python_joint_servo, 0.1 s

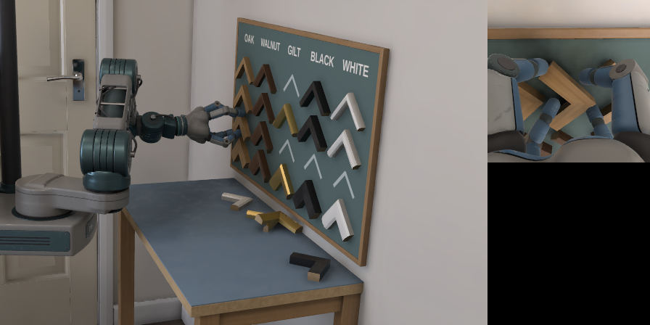R joints 17 -105 48 99 81 -16 101, 554 393 200, 96 28 2, 19 -68 70, 84, tips 0 -51 157, 32 0 154, 0 53 157, -32 0 154. Torso joints 462. Base. Camera 406 -1628 641, 9 96 -27, 100 -7 5
arm.servo_j([0.297, -1.837, 0.830, 1.735, 1.410, -0.277, 1.765])
arm.gripper.move(0.084)
arm.move_thumb(0.000, -0.051, 0.157)
arm.move_index(0.032, 0.000, 0.154)
arm.move_middle(0.000, 0.053, 0.157)
arm.move_ring(-0.032, 0.000, 0.154)
torso.move(0.462)
base.move(0.000, 0.000, 0.000)

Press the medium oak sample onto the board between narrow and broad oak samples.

arm.servo_j([0.289, -1.804, 0.835, 1.718, 1.389, -0.298, 1.747])
arm.gripper.move(0.069)
arm.move_thumb(0.000, -0.038, 0.154)
arm.move_middle(0.000, 0.034, 0.154)
